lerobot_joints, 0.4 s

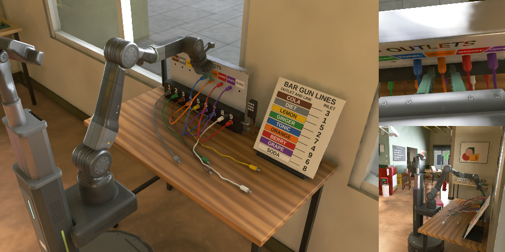R joints -6 36 58 -4 56 8, 745 -3 228, 50 0 -87, 0 -100 0, 27. Torso joints 334. Base. Camera -513 -1095 1061, 59 58 -56, 70 -72 0
{"j1.pos": -6.2, "j2.pos": 35.8, "j3.pos": 58.1, "j4.pos": -3.6, "j5.pos": 56.1, "j6.pos": 7.6, "grip.pos": 25, "t1.pos": 334.4, "forward.pos": 0.0, "left.pos": 0.0, "turn_left.pos": 0.0}

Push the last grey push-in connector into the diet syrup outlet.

{"j1.pos": -7.0, "j2.pos": 25.4, "j3.pos": 73.2, "j4.pos": -9.6, "j5.pos": 53.1, "j6.pos": 20.0, "grip.pos": 25, "t1.pos": 334.3, "forward.pos": 0.3, "left.pos": 0.0, "turn_left.pos": 0.0}
